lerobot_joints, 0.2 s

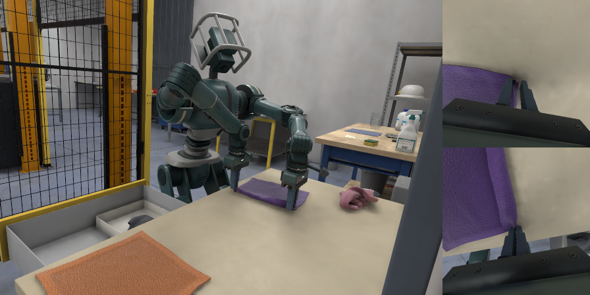R joints 110 26 -128 126 -91 56 -98, 324 -101 181, 0 0 -100, 22 -98 0, 3. L joints 85 -7 -99 45 -87 80 -115, 550 -50 180, 0 0 -100, 21 -98 0, 18. Torso joints 377. Base. Camera 1024 -820 568, -72 65 -24, 66 75 8
{"right_j1.pos": 110.3, "right_j2.pos": 26.3, "right_j3.pos": -128.0, "right_j4.pos": 126.2, "right_j5.pos": -91.3, "right_j6.pos": 56.4, "right_j7.pos": -98.4, "right_grip.pos": 3, "left_j1.pos": 85.1, "left_j2.pos": -7.1, "left_j3.pos": -99.5, "left_j4.pos": 45.3, "left_j5.pos": -87.5, "left_j6.pos": 80.4, "left_j7.pos": -115.3, "left_grip.pos": 16, "t1.pos": 376.5, "forward.pos": 0.0, "left.pos": 0.0, "turn_left.pos": 0.0}

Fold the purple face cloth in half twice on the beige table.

{"right_j1.pos": 110.5, "right_j2.pos": 27.9, "right_j3.pos": -128.6, "right_j4.pos": 125.7, "right_j5.pos": -91.0, "right_j6.pos": 56.5, "right_j7.pos": -100.4, "right_grip.pos": 22, "left_j1.pos": 85.0, "left_j2.pos": -9.0, "left_j3.pos": -99.8, "left_j4.pos": 43.4, "left_j5.pos": -87.8, "left_j6.pos": 80.5, "left_j7.pos": -115.0, "left_grip.pos": 22, "t1.pos": 376.5, "forward.pos": 0.2, "left.pos": -0.1, "turn_left.pos": 0.0}
